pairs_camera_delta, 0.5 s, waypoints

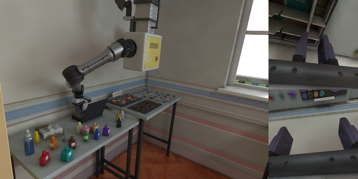R -12 -430 1718, -7 96 26, -52 19 -84, 94. L -454 164 1377, -7 96 27, -48 20 -85, 24. Base. Camera 1476, 7 -96 -26

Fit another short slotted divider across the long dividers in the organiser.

R: position x=+0 y=+0 z=-1 | L: position x=-38 y=+0 z=-133 rotation rx=+2.4 ry=-33.0 rz=-9.2 | base forward=+0 left=+0 turn_left=+0.0
